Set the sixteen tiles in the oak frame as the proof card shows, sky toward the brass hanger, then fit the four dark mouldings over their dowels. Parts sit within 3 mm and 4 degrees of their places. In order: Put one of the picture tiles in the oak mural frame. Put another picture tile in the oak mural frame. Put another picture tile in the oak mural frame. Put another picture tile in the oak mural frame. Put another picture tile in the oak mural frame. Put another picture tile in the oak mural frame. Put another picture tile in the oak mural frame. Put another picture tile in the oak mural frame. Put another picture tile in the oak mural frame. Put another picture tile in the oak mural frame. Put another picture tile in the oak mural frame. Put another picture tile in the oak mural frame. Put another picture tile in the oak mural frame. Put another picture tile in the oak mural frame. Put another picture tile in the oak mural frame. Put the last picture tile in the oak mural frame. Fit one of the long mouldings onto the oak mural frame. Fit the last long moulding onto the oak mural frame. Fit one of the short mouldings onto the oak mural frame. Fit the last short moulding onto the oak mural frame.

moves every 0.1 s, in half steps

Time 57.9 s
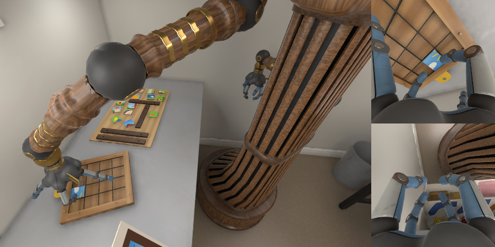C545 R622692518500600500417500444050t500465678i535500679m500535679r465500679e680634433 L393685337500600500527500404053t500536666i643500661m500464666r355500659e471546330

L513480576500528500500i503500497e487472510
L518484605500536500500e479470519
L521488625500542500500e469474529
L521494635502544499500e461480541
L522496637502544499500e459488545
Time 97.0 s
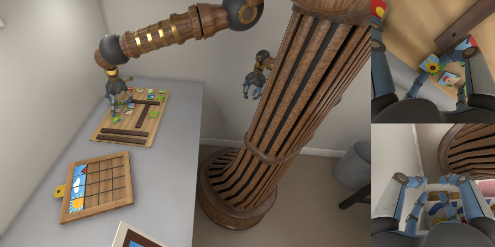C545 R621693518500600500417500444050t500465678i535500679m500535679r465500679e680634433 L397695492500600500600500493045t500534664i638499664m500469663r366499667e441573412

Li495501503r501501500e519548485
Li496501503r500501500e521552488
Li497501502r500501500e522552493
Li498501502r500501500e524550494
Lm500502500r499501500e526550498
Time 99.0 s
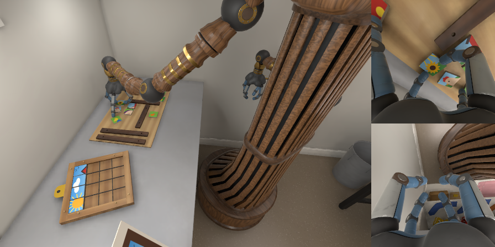C545 R621693518500600500417500444050t500465678i535500679m500535679r465500679e680633433 L397695492500600501600500494045t500534663i638500663m500469663r364500665e470617416

Le525522529
Le523520530
Le523516530
Le523514530
L502500499e520514530
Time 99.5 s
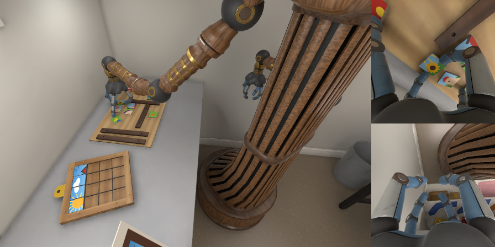C545 R621693518500600500417500444050t500465678i535500679m500535679r465500679e680633433 L397695492500600501600500494045t500534663i638500663m500469663r364500664e477623423

Le519512528
L503496498
L503492498
L502484499t500498499m500502499
L503476500
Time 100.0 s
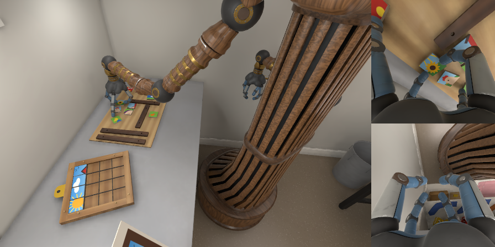C545 R621693518500600500417500444050t500465678i535500679m500535679r465500679e680634433 L397693491500600500600500494045t500534663i637500664m500469664r364500665e479625426

L504466495500498500500
L503460488500494500500
L503462462500484500500
L507466434500474500500
L509476404499466498500
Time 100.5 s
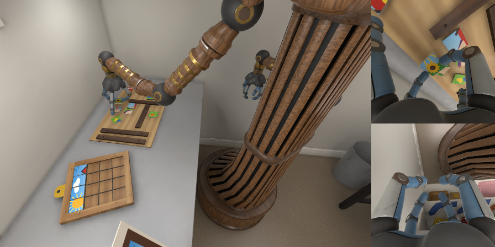C545 R621693518500600500417500444050t500465678i535500679m500535679r465500679e680634433 L398684483499600501600501506045t500533663i637500665m500469664r364500665e482627422

L512484385499460498500
L513492373500458500500
L513496369499458498500
L513500369499458498500
L514500371497458500500
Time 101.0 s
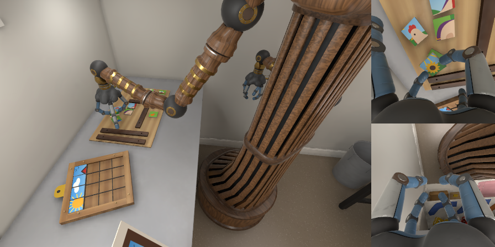C545 R621693518500600500417500444050t500465678i535500679m500535679r465500679e680634433 L400682449499600501590500544045t500533663i637500665m500469664r364500665e495636411

L513500369497458500500
L513498369499458498500e527510466
L513498369499458498500e522508466
L513498369497458500500
L513498369497458500500
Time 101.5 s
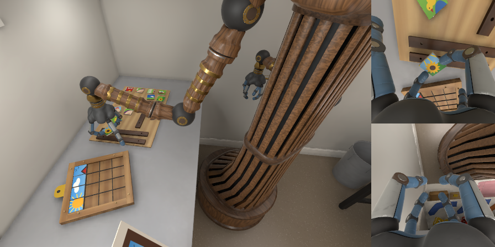C545 R621693518500600500417500444050t500465678i535500679m500535679r465500679e680634433 L403682412499600501565500576045t500533663i637500665m500469664r364500665e504640403

L513498369499458498500
L514500371499458498500
L512498372497458500500
L512496372498458501500
L513496369498458501500e493490462
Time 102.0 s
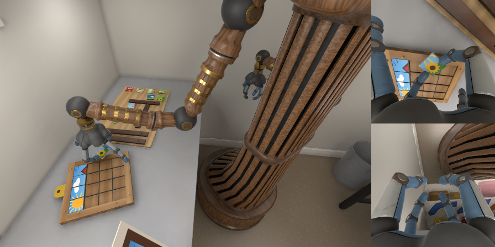C545 R621693518500600500417500444050t500465678i535500679m500535679r465500679e680634433 L406682376500600501529499596045t500533663i637500665m500469664r364500665e505639396

L513498369497458500500e488488459
L511498370499458498500e484486459
L512504375500460500500e482484461
L512508375498460501500e483480462
L512514392498462501500e482482471
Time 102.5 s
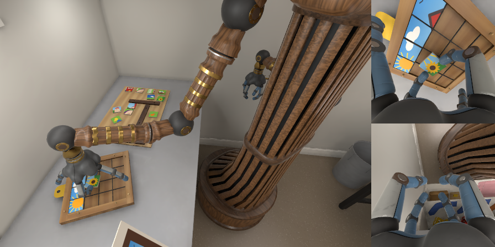C545 R621693518500600500417500444050t500465678i535500679m500535679r465500679e680634433 L409684340500600501489499599045t500533663i637500665m500469664r364500665e500635384

L510518414498466501500
L506514445496478501500
L504508472496490501500
L503502490498496501500t500499499m499503498
hold
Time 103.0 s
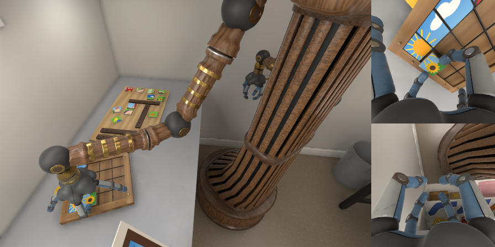C545 R622693518500600500417500444050t500465678i535500679m500535679r465500679e680634433 L410688326500600501470499595045t500533663i637500665m500469664r364500665e498632380

hold
hold
hold
hold
L500498503
hold
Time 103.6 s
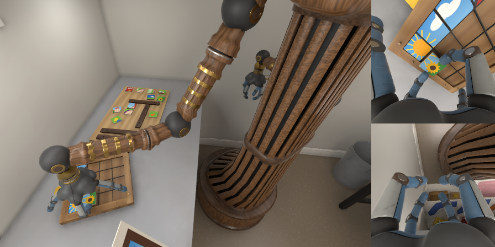C545 R621693518500600500417500444050t500465678i535500679m500535679r465500679e680634433 L410688326500600500470500595045t500534663i637500665m500470663r364500665e498632380

hold
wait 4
L503504500
L504512502499502498500
L504516502
L503514500
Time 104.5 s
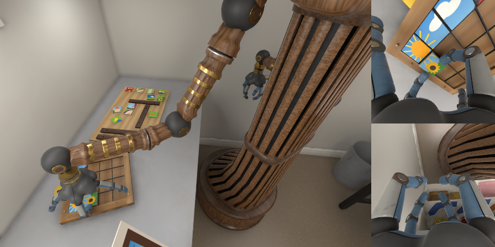C545 R621693518500600500417500444050t500465678i535500679m500535679r465500679e680634433 L410690326501600500471500596045t500534663i637500665m500470663r364500665e498633380

L503510500
L502506499
L502504499
L502502499
L503502500
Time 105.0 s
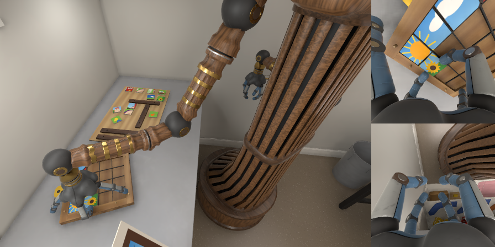C545 R622693518500600500417500444050t500465678i535500679m500535679r465500679e680634433 L410692326501600500471501596045t500534663i637500665m499470663r363500664e498633380

Lm501502499
hold
hold
L503500500t500499500m500501500
L503498500t500499500m500500501
L503496500t500501501m500499500
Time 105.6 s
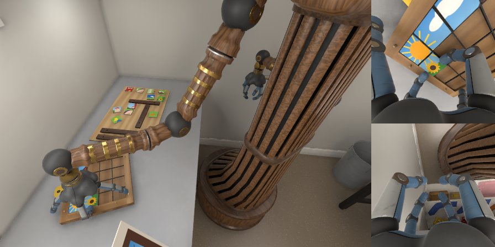C545 R621693518500600500417500444050t500465678i535500679m500535679r465500679e680634433 L410692326501600500471501596045t500534664i637500665m500470663r363500664e498633380

L503494500m500498500
L501488502t500503504m500497500
L500484500t500502503i502500499m500495503r498500499
L502480499t500500501i505500496r494500496
L503478500i507500495r493500495
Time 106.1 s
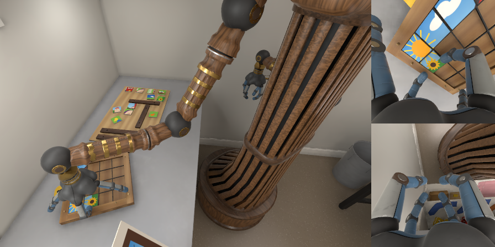C545 R621693518500600500417500444050t500465678i535500679m500535679r465500679e680634433 L410689326500600500471500596052t500536667i640500662m500465665r359500662e498633380

L501474507500502500500i506500495r495500496
L499474518500508500500i504500497m500499501r496500497
L497478542500516500500
L494480570500524500500i503500497
L492486597500532500500i502500498
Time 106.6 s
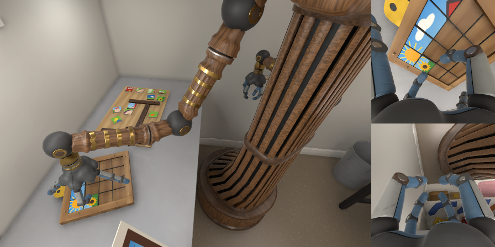C545 R622693518500600500417500444050t500465678i535500679m500535679r465500679e680634433 L409683338500600499486501599052t500536666i645500659m500464666r354500658e499634384

L491492616500536500500
L489496627502536499500i503500497e516514533
L488498628502536499500
L488500625502538499500
L488498625502538499500
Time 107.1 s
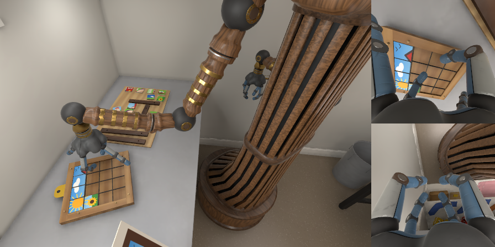C545 R621693518500600500417500444050t500465678i535500679m500535679r465500679e680634433 L405682373500600499522501597052t500536666i644500660m500464666r354500658e503639395

L489498627502536499500
L489498627503536500500
L488498625503538500500
L488500625502538499500e487498520
L488500625500536500500e485496519
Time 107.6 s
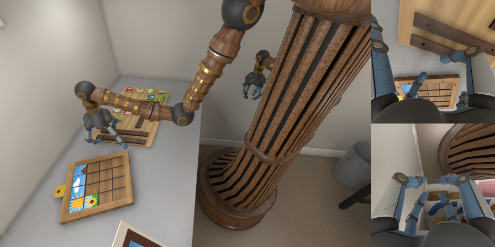C545 R621693518500600500417500444050t500465678i535500679m500535679r465500679e680634433 L402683409501600499556501583052t500536666i644500660m500464666r354500658e502639403

L490498624501536502500e481494525
L489496627503538500500e477490526
L491498626503538500500
L488498625503536500500
L488500625503536500500
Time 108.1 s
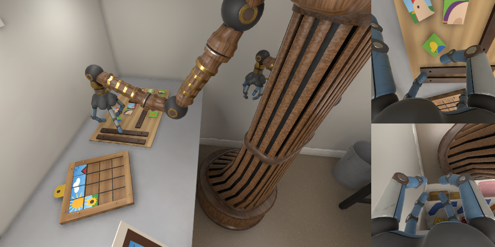C545 R621693518500600500417500444050t500465678i535500679m500535679r465500679e680634433 L398683445501600499582500558052t500536666i644500660m500464666r354500658e495636411

L489506623501538502500
L490514619501536502500
L491520603503532500500e465476530
L492522582503528500500
L495516546504518502500
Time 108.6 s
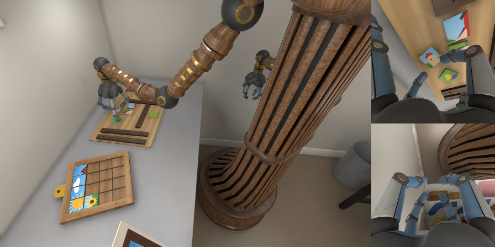C545 R621693518500600500417500444050t500465678i535500679m500535679r465500679e680634433 L396688473501600498595500530052t500536666i644500660m500464666r354500658e485629421

L499508521504508502500
hold
L502498499501500502500
hold
hold
hold
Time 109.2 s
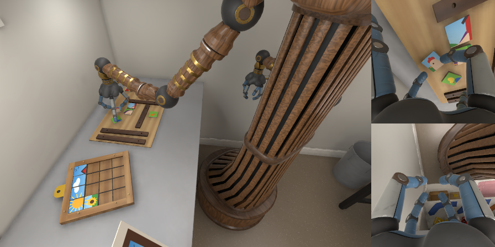C545 R621693518500600500417500444050t500465678i535500679m500535679r465500679e680634433 L395689474500600500596500528052t500536666i644500660m500464666r354500658e484629422

hold
hold
L503496498
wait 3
L503506500
L504516502500502500500
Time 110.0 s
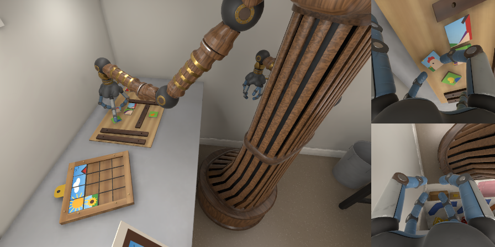C545 R621693518500600500417500444050t500465678i535500679m500535679r465500679e680634433 L395690474500600500596500528052t500536666i644500660m500464666r354500658e485629421

L503520500
L503518500t500498498i502500498m500503497
L504514499t500495497m500505497
L503508500t500496497
Lm500504499
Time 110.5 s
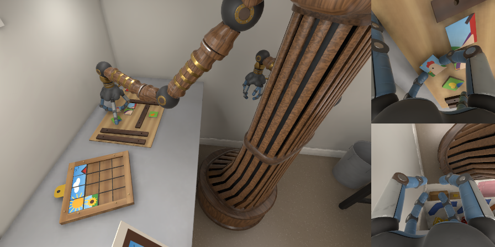C545 R621693518500600500417500444050t500465678i535500679m500535679r465500679e680634433 L395695474500600500596500527045t500532664i643500660m500467663r354500658e485630422

L503500500t500502502m500502499
Lt500501501i501500499m501505497r502500502
Lt500500501i497500502r506500505
Lt500498498i496500504r507500506
Li497500503r507500505
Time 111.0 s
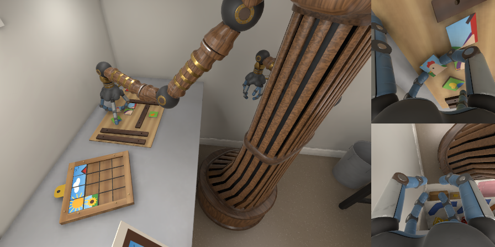C545 R621693518500600500417500444050t500465678i535500679m500535679r465500679e680634433 L395695474500600500596500527046t500534664i638500665m500468663r359500662e485630422

L504498499i499500501m500504499r506500505
L503492500t500499500r505500504
L502488499m500503499
L502480499i501500499r498500499
L502474499t500498498i502500498r496500497
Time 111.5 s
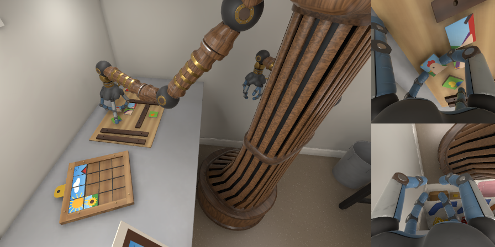C545 R621693518500600500417500444050t500465678i535500679m500535679r465500679e680634433 L395693474500600500596500527045t500534664i636500666m500470663r365500667e485630422

L502466493500496500500
L504460482500492500500i499500500m500502500r497500498
L505462458500484500500t500499499i497500502
L508468428500472500500i498500501m500502499r498500498
L510478401500464500500e525518463
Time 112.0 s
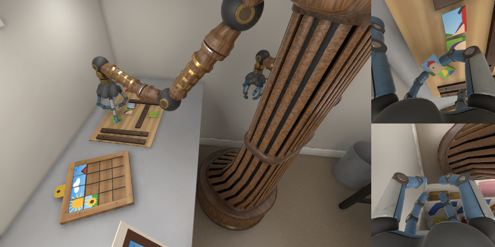C545 R621693518500600500417500444050t500465678i535500679m500535679r465500679e680634433 L396684465500600500592500540045t500534663i635500666m500469664r363500665e488632418

L511486383499460498500m500503499
L512492375499460498500t500498499i501500500
L513496373499460498500
L512498372499458498500
L512498372497458500500
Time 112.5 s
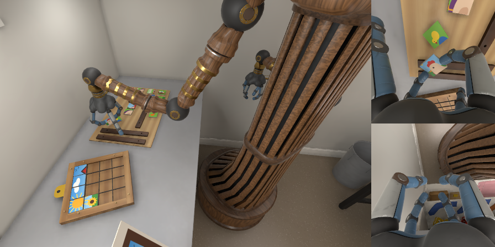C545 R621693518500600500417500444050t500465678i535500679m500535679r465500679e680634433 L399682431500600501569499572045t500534663i636500666m500469664r365500666e497637408

L512498372497458500500t500499499i501500499m500503498r495500496
L512498372499458498500e514504466
L511498370499458498500
L511498370498460501500
L512498375498460501500
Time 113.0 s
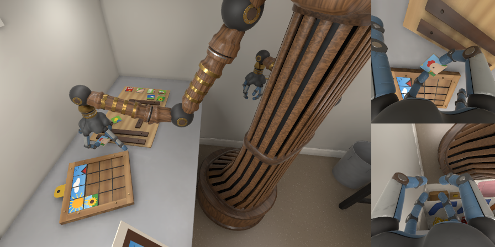C545 R621693518500600500417500444050t500465678i535500679m500535679r465500679e680634433 L401682394500600501535499594045t500534663i637500665m500470663r362500665e502639400

L513498373497458500500
L512496372497458500500
L512498372499460498500
L511504373498460501500e488486459
L510510379498460501500
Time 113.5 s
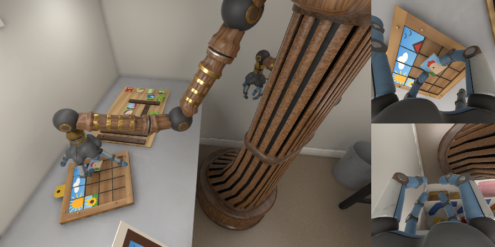C545 R621693518500600500417500444050t500465678i535500679m500535679r465500679e680634433 L404683359500600501495499600045t500534663i637500665m500470663r362500665e500636391

L511516396498464501500
L509516420498470501500
L508512451497480500500
L503506478497490500500
L501502494498496501500
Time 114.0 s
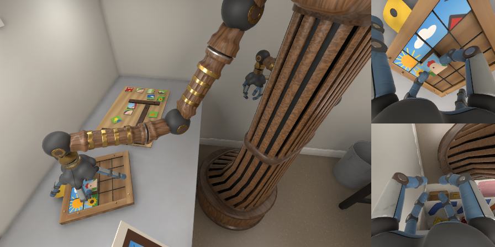C545 R621693518500600500417500444050t500465678i535500679m500535679r465500679e680634433 L406687339501600501471500596045t500534663i637500665m500470663r362500665e497633385

hold
hold
hold
L502498499498500501500
hold
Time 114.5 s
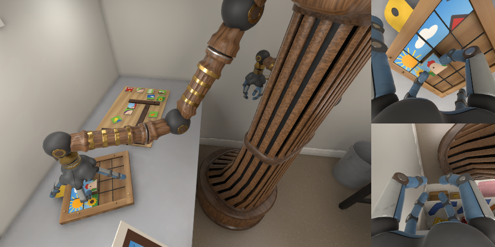C545 R621693518500600500417500444050t500465678i535500679m500535679r465500679e680634433 L406687339500600500470500595045t500534663i637500665m500470663r362500665e497634385

hold
hold
hold
hold
hold
L502498503
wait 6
